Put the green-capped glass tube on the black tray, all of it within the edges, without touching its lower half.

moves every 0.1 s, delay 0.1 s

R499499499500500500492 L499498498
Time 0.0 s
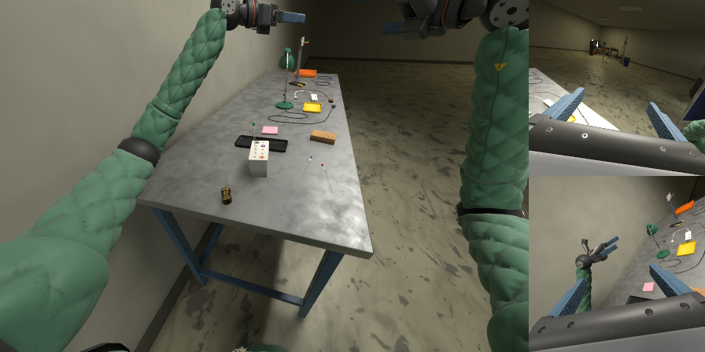C540 R556496376451507587581541543110e650596322 L525496440594507534534504406110e402577363

R495501498499501499500 L499498498
R490506496499501498484
R479514493497503496500
R469523490495505494492 L498498499
R462528488493506492500
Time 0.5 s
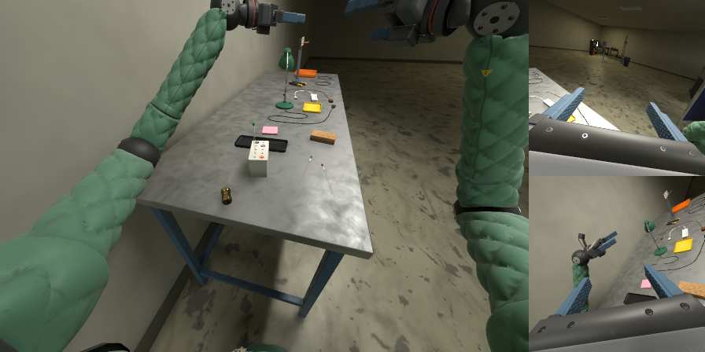C540 R551500375454512588583539539086e648596323 L525496440594507534534504406110e401577363

R459532488493506491492
R459533488492506491500
R459534488492506491491
R459533487492506491500e481479520
R458534488492506491492e493461515
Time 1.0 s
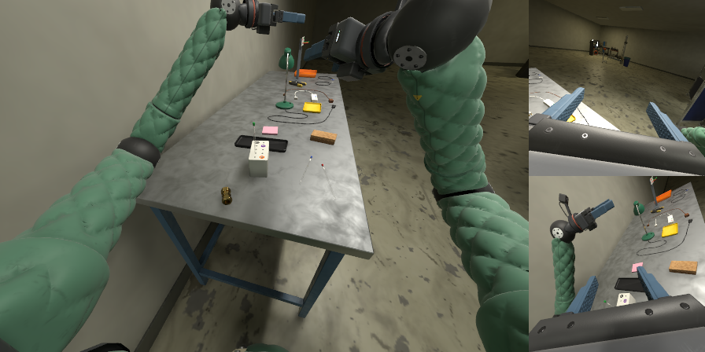C540 R531518369467529590592530525069e638589334 L525496440594507534534504406110e402577362

R459534488492507491500e499446513
R461534489492506491492e495442512
R461535491492506491500e488444514
R461536492492506491492e480443514 L500499499e505503501
R461537494492506491500e474444515
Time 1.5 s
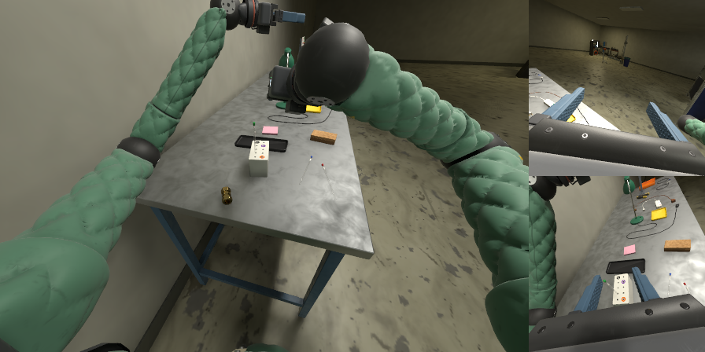C540 R510537364484544588598517510045e632561343 L525496440594507534534504406110e402576363

R464536496491506491500e470445513
R468536500492505492500e470449509
R474533505493505493500e472457506
R484526508494504494500e482471503
R493516508496502496500e492484500
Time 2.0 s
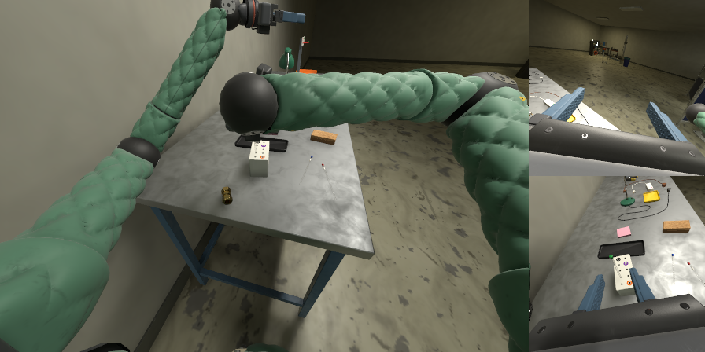C540 R494556365500556583600502498045e616531349 L525496440594507534534504406110e402577362

R499507505498501499500e501495499
R501501501e503501499 L503498498
R501499499499500500500
hold
R500499499500500500493
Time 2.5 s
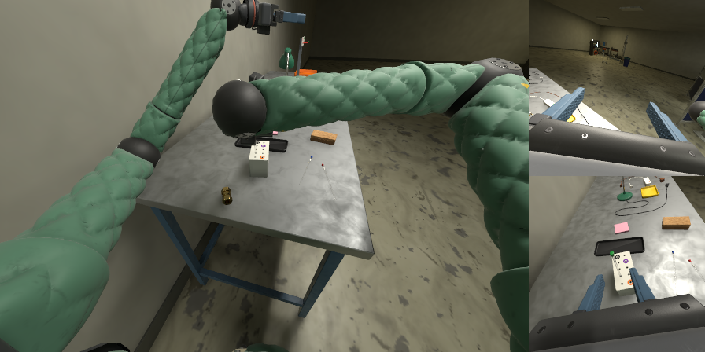C540 R493559367503559581600500496045e613526349 L525496440594507534534504406110e402577362

R500502504e504499498
R500507511500500500486e505490495
R501511518e507492495 L501498498
R501514522500500500493
R501514521
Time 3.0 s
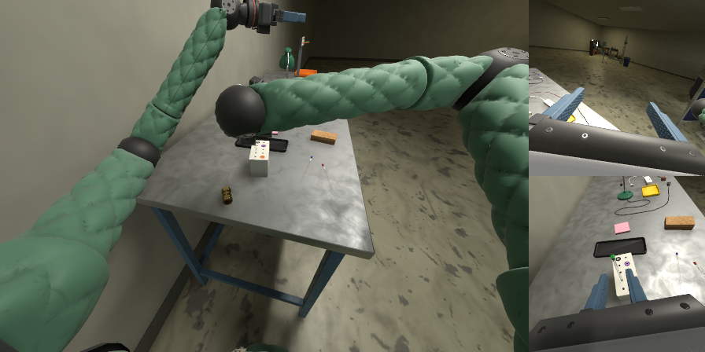C540 R493563373503559581600499496024e614522348 L525496440594507534534504406110e402577362

R501510515
R501505507 L501499499
hold
hold
R501498499500500501482
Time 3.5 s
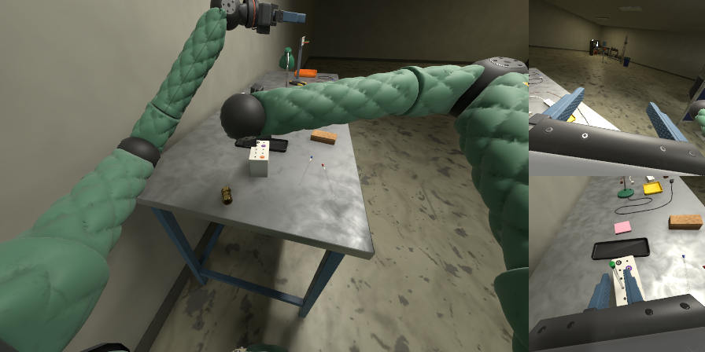C540 R493567378503559581600499496024e615525348 L525496440594507534534504406110e402577362

hold
hold
hold
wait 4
R500497498
R501497497
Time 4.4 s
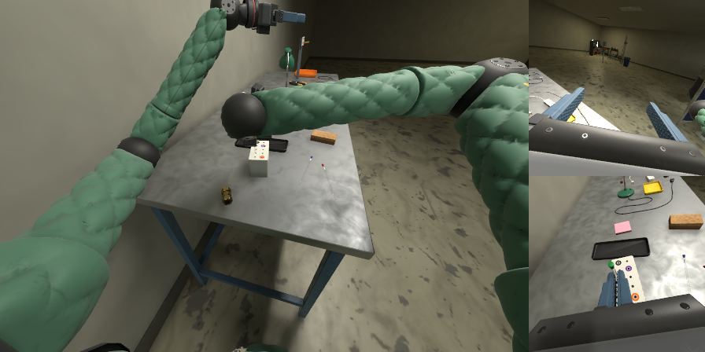C540 R493567379503559581600500496004e615525348 L525496440594507534534504406110e402577362

hold
R501498498
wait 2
R500495499
R500490499
R500481498
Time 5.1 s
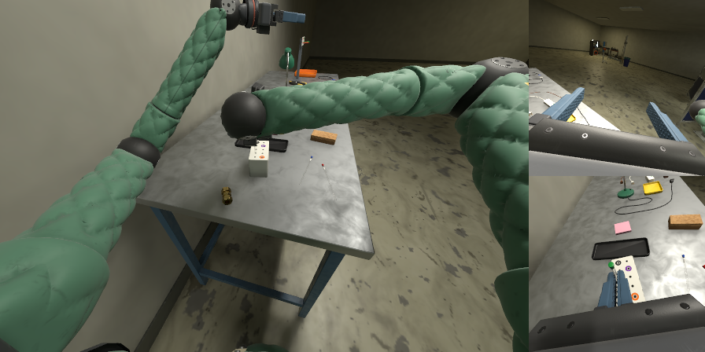C540 R493566378503559581600500496004e615525348 L525496440594507534534504406110e402577362

R501473498e503487495
R501466499
R501462499
R501461500
R502463503
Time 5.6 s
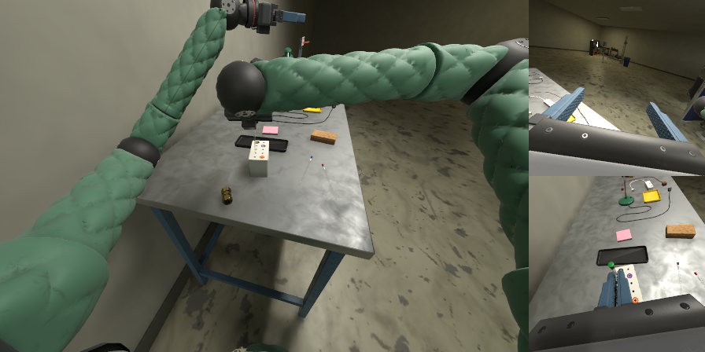C540 R493553378503559581600500496004e616517345 L525496440594507534534504406110e402577362

R505472507498504504500
R508486512494508508500
R509497514491511512500e505514502
R508502513491512512500e505518504
R507502511491513512500e503519505
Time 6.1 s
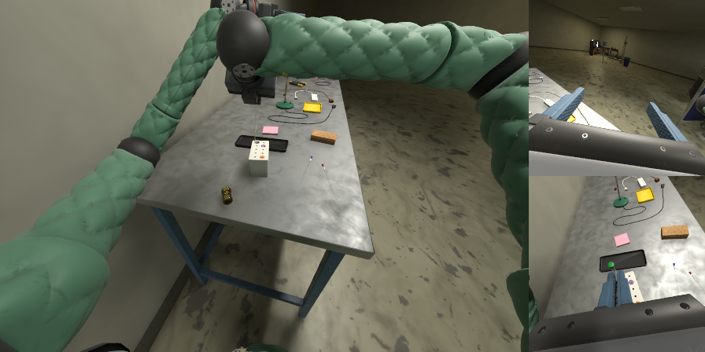C540 R496542383504565576599509486004e618516344 L525496440594507534534504406110e402577362

R507504511491513513500e503522505
R507505512491512513500
R507505512491512512500
R507506512491512512500
R507505511491512512500
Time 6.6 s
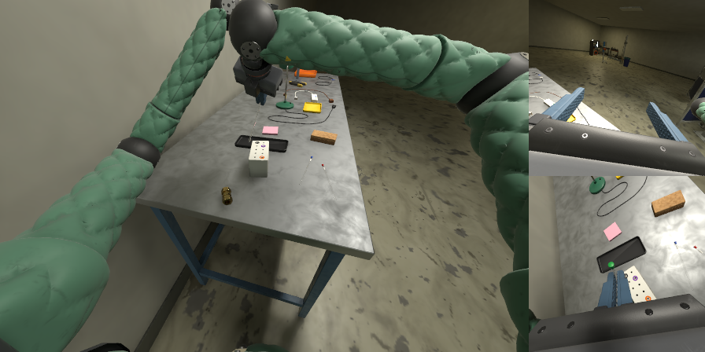C540 R499545390504578562589526462004e619524346 L525496440594507534534504406110e402577362

R507507511491512512500
R507507512491513513500
R506509512491513513500
R506508512491512512500
R506509512491512512500
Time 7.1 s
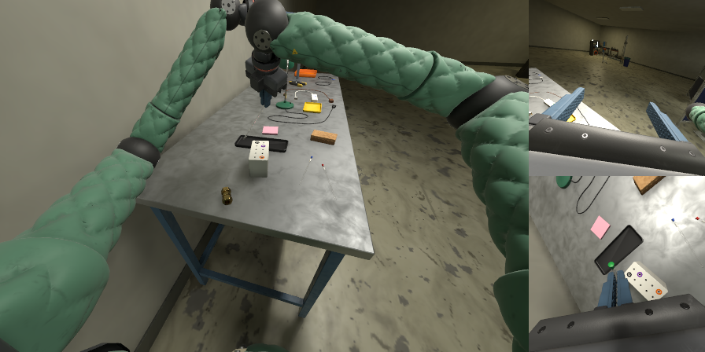C540 R502549396498588548571535439004e622534347 L525496440594507534534504406110e402577362

R506509513491512513500
R506510513491512513500
R506512513491512513500
R506512512491512512500
R505513512491512512500
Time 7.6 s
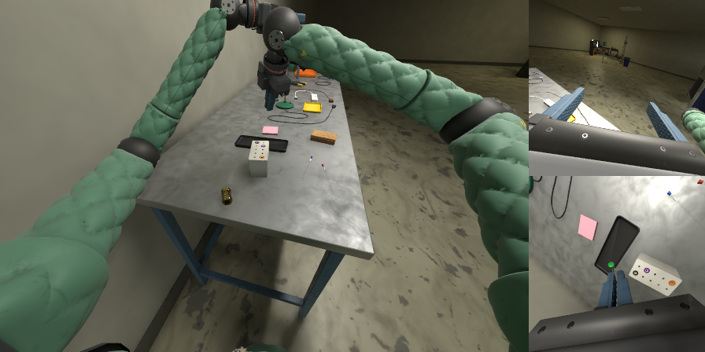C541 R504555404487593534547536420004e624545347 L525496440594507534534504406110e402577362

R505514512491512513500
R505516513491512513500
R505518513491513513500
R504518512491512512500
R504520511491512512500
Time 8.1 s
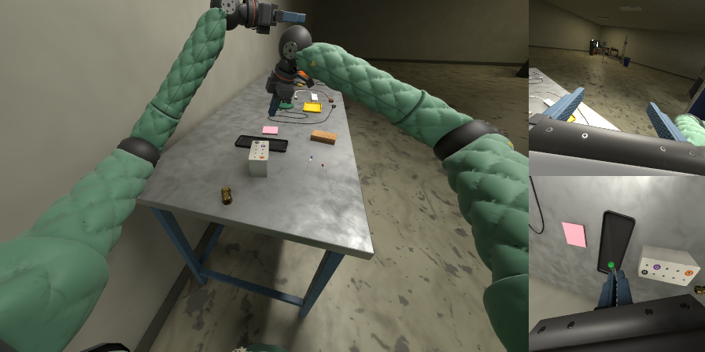C541 R507564411472593523520529406004e627557345 L525496440594507534534504406110e402577362

R504522511491512512500
R504524510491512513500
R503527509491512513500
R501529507491512512500e504531493
R500530505491512512500
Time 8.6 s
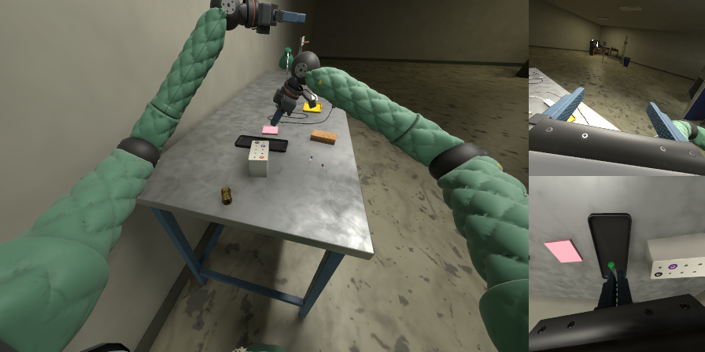C541 R509577417456589515494514401004e631571342 L525496440594507534534504406110e402577362

R500527502493510510500
R500519500495506506500
R499510499497503503500
hold
hold
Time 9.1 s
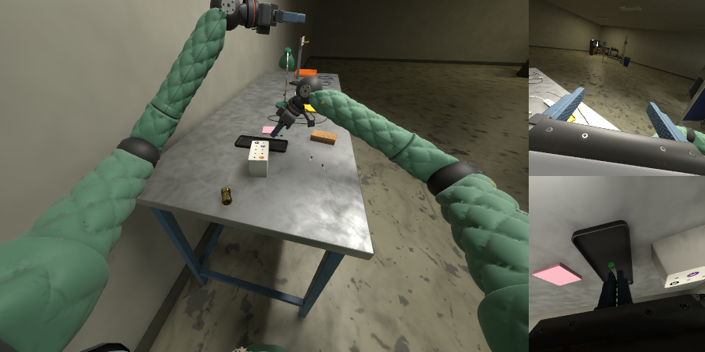C541 R509589418446583512479500402004e633582339 L525497440594507534534504406110e402577362

hold
R500499500
R501502502
R501507504501501501500
R501514504
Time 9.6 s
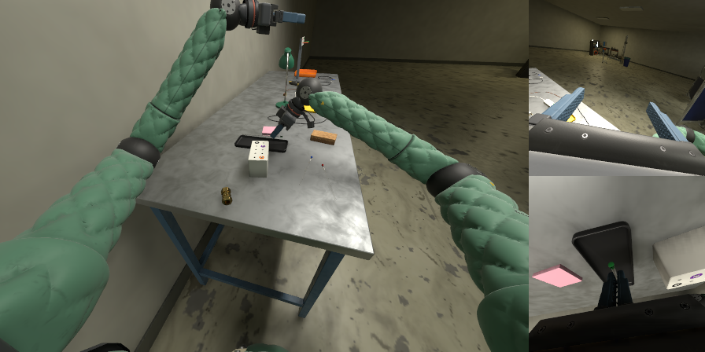C541 R509590419446583512479500402004e633583339 L525496440594507534534504406110e402577362

R501519502
R500518500
R500516499
R500510499
R500505499
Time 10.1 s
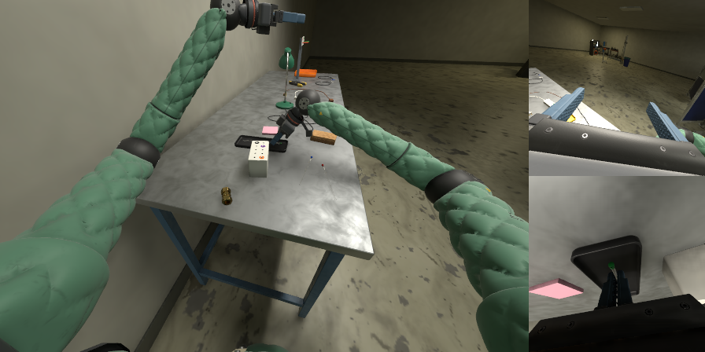C541 R509599420445582513478500402004e634587337 L525497440594507534534504406110e402577362

R500501499
hold
hold
R500499499500500500520
hold
hold
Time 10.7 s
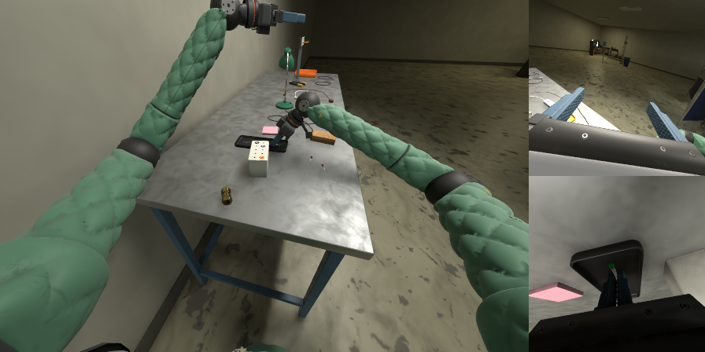C541 R509600420445582513478500402010e634588337 L525496440594507534534504406110e402577362

hold
R500496499
R500490499
R500481499500500500540
R501466499500500500540
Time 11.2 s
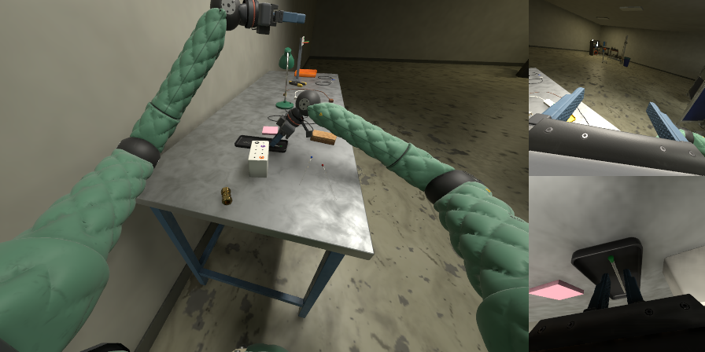C541 R509597420445582513478500402046e634587337 L525497440594507534534504406110e402577362

R502453498500500500540
R504446498500500500540
R506448497500500500525
R506458498
R504474498
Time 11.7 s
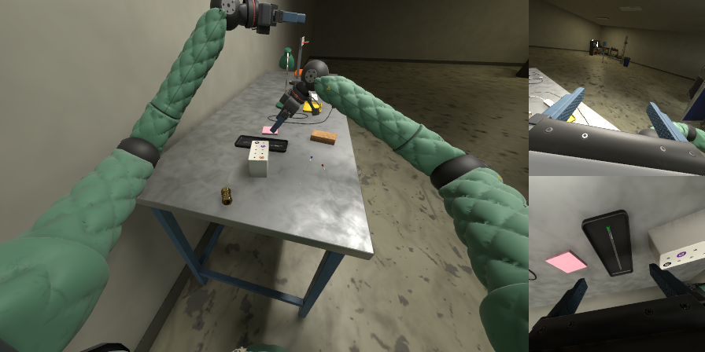C541 R511575420445582513478500403110e634577340 L525496440594507534534504406110e402577362

R502487499
hold
hold
hold
hold
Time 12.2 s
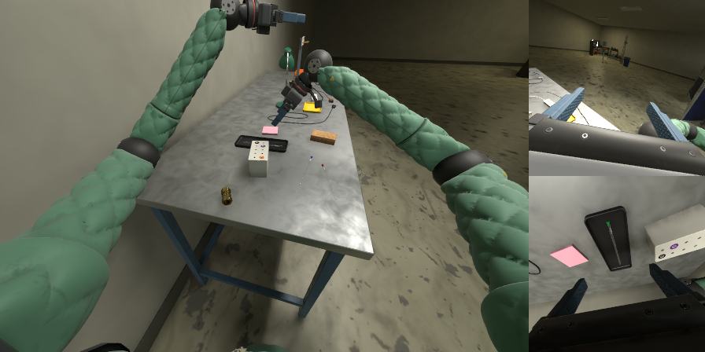C541 R512571420445582513478500403110e634573340 L525497440594507534534504406110e402577362

hold
hold
hold
hold
hold
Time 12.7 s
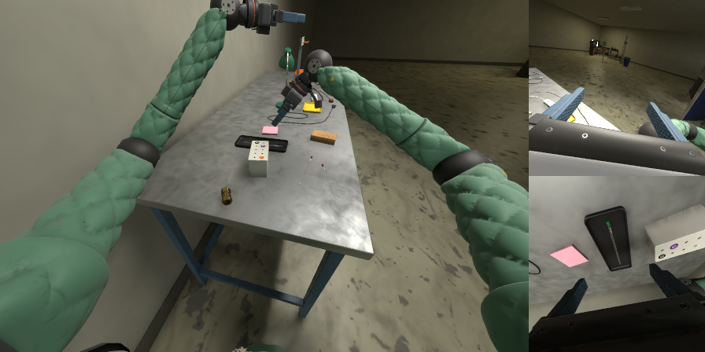C541 R512571420445582513478500403110e634573340 L525496440594507534534504406110e402577362

done
